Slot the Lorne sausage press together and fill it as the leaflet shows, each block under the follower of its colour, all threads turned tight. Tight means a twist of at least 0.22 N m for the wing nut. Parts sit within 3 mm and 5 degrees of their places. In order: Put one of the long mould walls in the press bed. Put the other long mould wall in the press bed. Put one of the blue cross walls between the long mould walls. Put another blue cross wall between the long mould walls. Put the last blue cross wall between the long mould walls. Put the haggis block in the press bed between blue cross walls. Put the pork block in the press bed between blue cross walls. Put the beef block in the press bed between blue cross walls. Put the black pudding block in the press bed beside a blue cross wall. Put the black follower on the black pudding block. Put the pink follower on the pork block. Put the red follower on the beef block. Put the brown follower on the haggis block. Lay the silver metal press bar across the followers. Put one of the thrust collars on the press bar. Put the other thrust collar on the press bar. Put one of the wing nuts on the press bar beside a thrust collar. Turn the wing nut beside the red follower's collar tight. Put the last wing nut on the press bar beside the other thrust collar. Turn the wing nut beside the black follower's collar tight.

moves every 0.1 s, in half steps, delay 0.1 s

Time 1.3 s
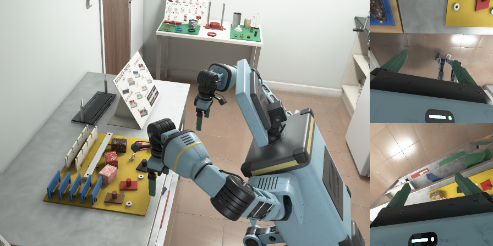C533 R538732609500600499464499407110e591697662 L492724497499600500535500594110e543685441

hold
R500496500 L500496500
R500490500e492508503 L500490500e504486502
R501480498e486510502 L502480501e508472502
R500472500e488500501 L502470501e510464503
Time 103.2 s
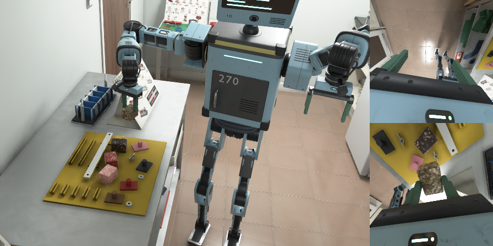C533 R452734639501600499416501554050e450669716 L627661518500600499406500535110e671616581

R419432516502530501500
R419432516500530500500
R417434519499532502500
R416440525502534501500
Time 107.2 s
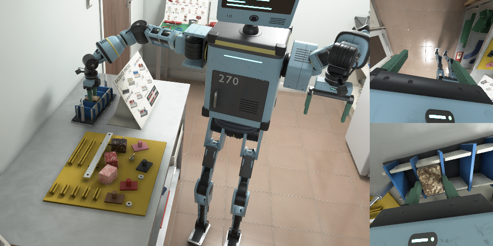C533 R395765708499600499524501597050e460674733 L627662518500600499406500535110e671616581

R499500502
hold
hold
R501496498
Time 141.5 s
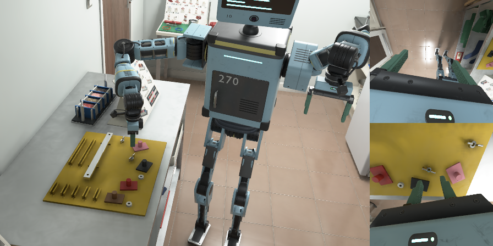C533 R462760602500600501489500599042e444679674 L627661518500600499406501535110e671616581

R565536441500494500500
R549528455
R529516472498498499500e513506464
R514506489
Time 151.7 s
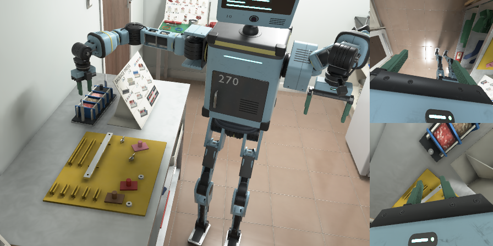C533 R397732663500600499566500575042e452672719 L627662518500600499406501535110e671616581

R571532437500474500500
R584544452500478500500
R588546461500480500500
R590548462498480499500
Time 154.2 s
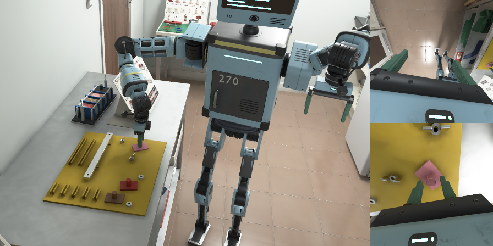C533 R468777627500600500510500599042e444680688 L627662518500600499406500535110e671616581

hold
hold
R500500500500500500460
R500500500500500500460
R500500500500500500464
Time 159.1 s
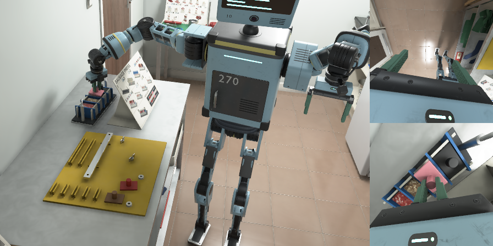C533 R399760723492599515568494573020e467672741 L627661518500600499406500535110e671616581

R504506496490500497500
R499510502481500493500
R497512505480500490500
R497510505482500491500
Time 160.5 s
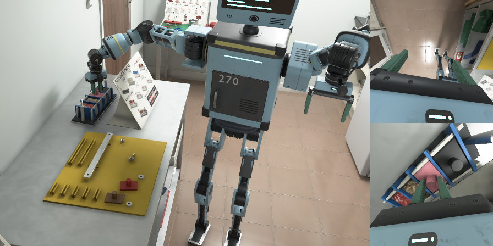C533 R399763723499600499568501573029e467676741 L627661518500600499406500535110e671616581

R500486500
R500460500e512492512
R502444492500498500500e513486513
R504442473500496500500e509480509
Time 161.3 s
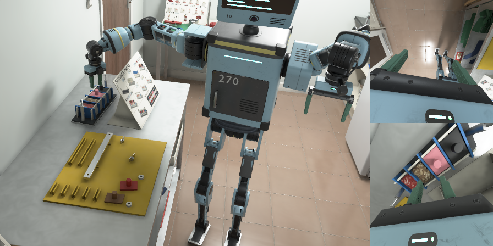C533 R400747712498600499564501577042e469671743 L627662518500600499406500535110e671616581

R513458402500486500500e477494475
R511456401498488499500e472496471
R513458402498488499500e469498464
R516462399500486500500e468500460
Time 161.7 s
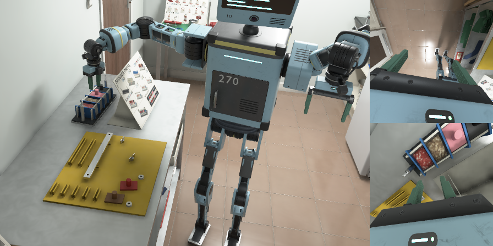C533 R403737690499600499555501583042e464670737 L627661518500600499406500535110e671616582

R521470399500484500500e468502457
R526476397500484500500e466504452
R533484398500486500500
R541496400501486498500
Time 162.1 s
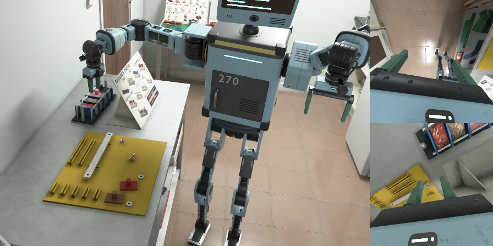C533 R408730668499600499545501589042e457670728 L627661518500600499406500535110e671616582

R546502402499484497500
R550510404498484499500
R554520409500484500500
R558530415500484500500
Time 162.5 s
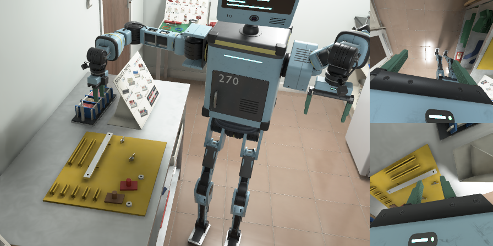C533 R418730646499600499535501594042e450670716 L627662518500600499406500535110e671616581

R560536420500486500500
R564542425498486499500
R566546425498486499500
R566546425500486500500
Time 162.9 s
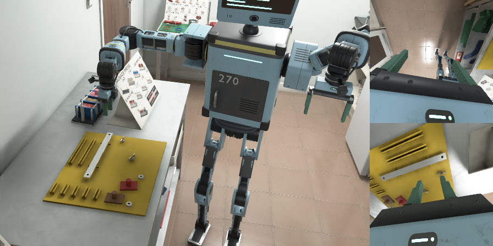C533 R431738628500600500524501597042e446672703 L627661518500600499406501535110e671616581

R566546425500486500500
R563546426500486500500e493516423
R565546427498486499500e497516420
R564544425497486501500e502520419
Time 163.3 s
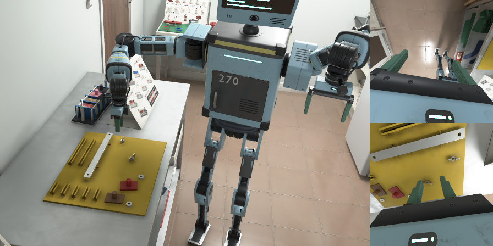C533 R446748611500600500513500599042e443676687 L627661518500600499406501535110e671616581

R565546427500486500500e509524415
R566544425500486500500
R565546427500486500500
R564546429500486500500
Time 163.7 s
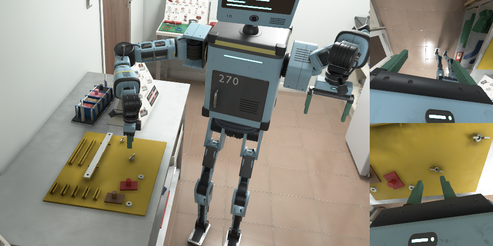C533 R460758595500600500502500600042e445682667 L627661518500600499406501535110e671616582

R556540436498488499500
R544530451498490499500
R528518471499494502500
R512508488
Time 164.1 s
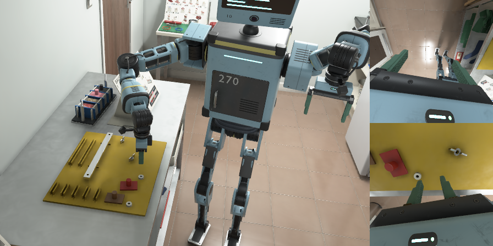C533 R473767581500600500493500600042e451688651 L627662518500600499406500535110e671616581

R501502498
hold
hold
hold
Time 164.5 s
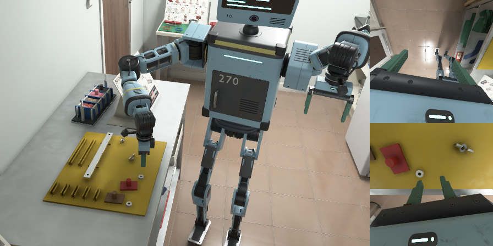C533 R474768580499600500492500600042e452689650 L627661518500600499406500535110e671616581

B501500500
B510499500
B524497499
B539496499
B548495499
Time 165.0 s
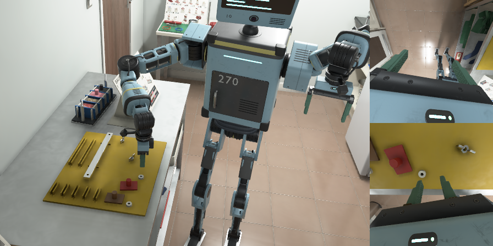C533 R472767577499600499492501600042e450689646 L626661516500600498406500535110e669616577

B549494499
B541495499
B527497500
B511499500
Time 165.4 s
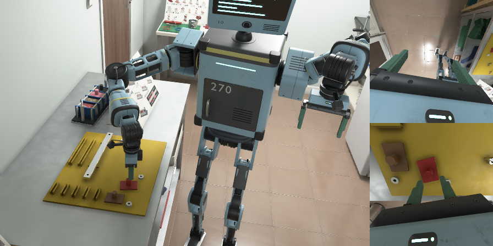C533 R462768557500600500493500600042e440689628 L614662494500600500406501535110e659616559

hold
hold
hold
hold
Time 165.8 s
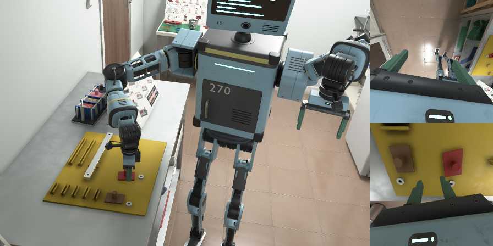C533 R461767555499600500493500600042e439689625 L614661494500600499406500535110e658616556

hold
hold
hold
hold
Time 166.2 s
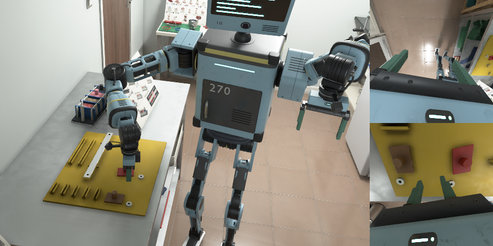C533 R461768555499600500493500600042e439689625 L614662493500600499406500535110e658616556

hold
R493492523
R486486551
R480494577500502500500
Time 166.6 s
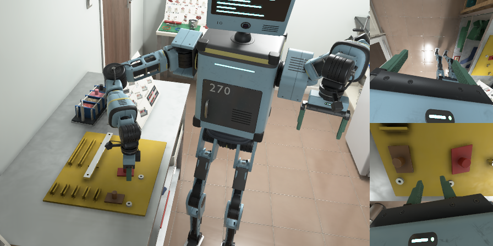C533 R460767557499600500493500600042e438688627 L614662493500600499406500535110e658616556

R477508591501504498500
R481510580
R486506556
R492504530
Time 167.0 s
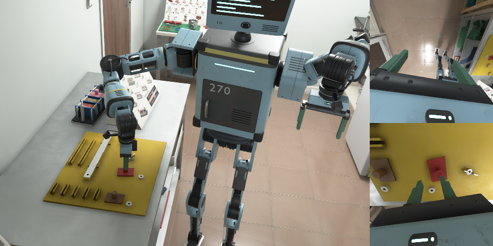C533 R456767575500600500495500600042e433686643 L614661493500600499406500535110e658616556

hold
hold
hold
R501524498
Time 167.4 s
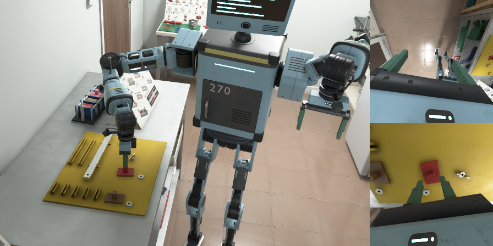C533 R455768578500600500495500600042e432685647 L614662493500600499406500535110e658616556

R503546499498500499500
R503550499
R500540500
R500524500
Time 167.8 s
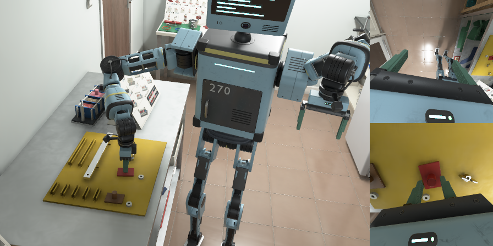C533 R455777578500600499495501600042e433689645 L614661493500600499406500535110e658616556

R502508501
hold
R499500502500500500460
R500500500500500500460 L500500500
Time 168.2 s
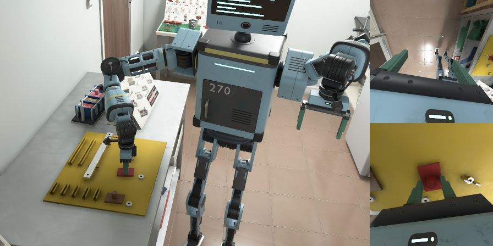C533 R455779578500600499495501600042e434690645 L614661493500600499406500535110e658616556

R500500500500500500463
hold
R500496500
R496476504
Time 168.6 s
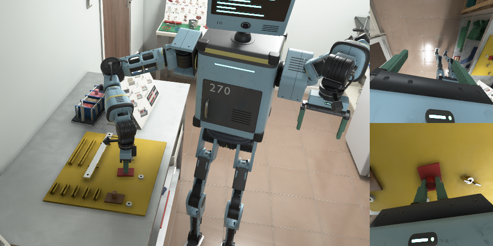C533 R455779578500600499495501600020e434690645 L614661493500600499406500535110e658616556

R489454513e491472522
R474446534500504500500
R457448555
R447448567501504498500
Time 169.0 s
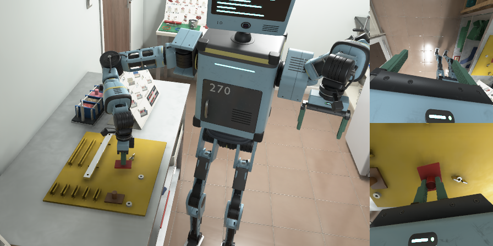C533 R451769583500600499496501600020e432685650 L614661493500600499406500535110e658616556

R445448571501506498500
R445448571500506500500
R445450571502506501500
R445450571502506501500
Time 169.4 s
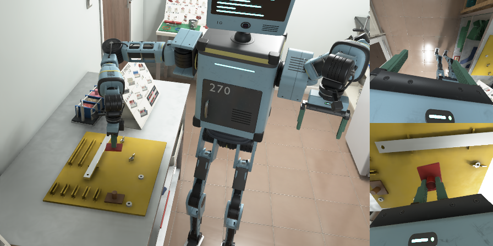C533 R439758599500600499500501600020e432677670 L614661493500600499406500535110e658616556

R443450570500506500500
R442450572501506498500
R444450573503506499500
R446450574502504501500e528486565
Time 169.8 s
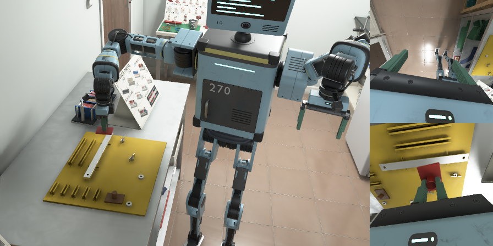C533 R426746615501600499505501600020e436671687 L614661493500600499406500535110e658616556

R445454575502506501500
R447464581500506500500
R450474587500506500500
R457482592502506501500
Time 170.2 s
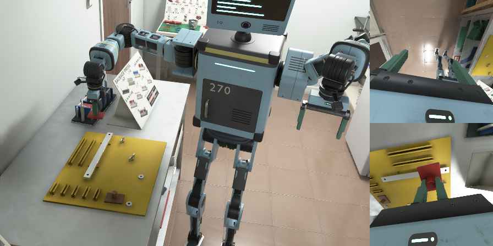C533 R414737632500600499509501600020e443668701 L614662493500600499406500535110e658616556

R460490594502506501500e538494550
R462494595500506500500e538498545
R463498598501506498500e536494540
R463498598502506501500e532494534
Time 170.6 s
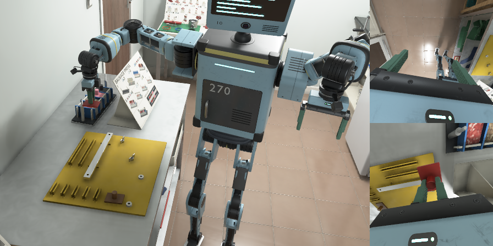C533 R406735653500600499513501599020e451666712 L614662493500600499406500535110e658616556

R463500598502506501500e530496530
R464500596500508500500e525496526
R464502596500508500500e522498520
R466516595502506501500e515504514
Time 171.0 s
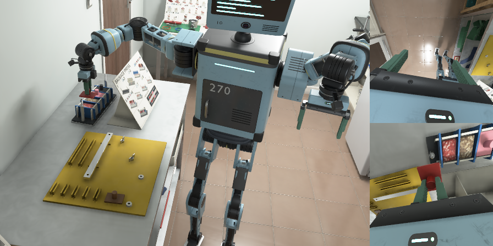C533 R397735675500600499519501598020e458665719 L614661493500600499406500535110e658616556

R469534585502504501500e508510506
R475558564502504501500e498518499
R485580539
R492572516
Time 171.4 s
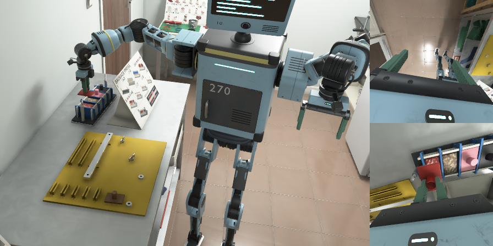C533 R391746691500600500522500598020e459668721 L614662493500600499406500535110e658616556

R498554504
R501528498
hold
hold
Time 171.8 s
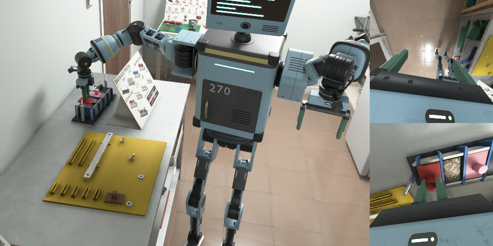C533 R390755692500600501522499598020e457670718 L614661493500600499406500535110e658616556

hold
R502504501507500504500
R504508502515502510500
R505510503517502511500
R505508503516500508500
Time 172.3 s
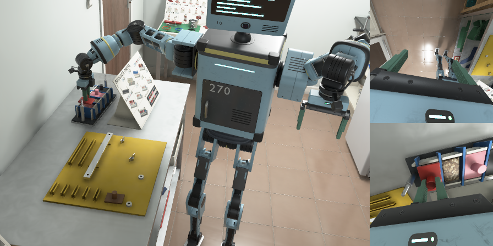C533 R391756693497600506523495597020e457669718 L614661493500600499406500535110e658616556

R502514501511500505500e496502496
R500520500
R503514495
R505506494498500499500
